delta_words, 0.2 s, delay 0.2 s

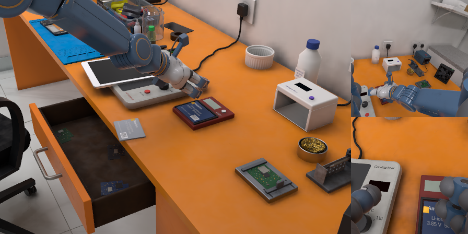R 41 485 957, 60 56 57, 59 17 -79, 61, tips 0 -42 112, 15 41 114, -15 41 114. L -240 147 909, 99 8 -8, -5 -32 -95, 115, tips 0 72 116, 15 -71 117, -15 -71 117. Camera 1321, 1 53 85, 100 -2 0

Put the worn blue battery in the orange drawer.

R right 33 down 19 away 13 tipnear 1 cw 3 tipleft 3 open 1t500500499i500500500m500500500 L right 0
